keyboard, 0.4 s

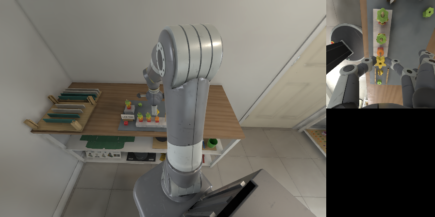R -51 624 525, 0 100 0, 3 0 100, 17, tips 0 -22 176, 30 108 170, 0 19 178, -30 107 170. Base. Head -33 49. Camera 789, 0 75 66, 100 0 0

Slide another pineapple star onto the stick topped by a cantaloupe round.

> f45 x16
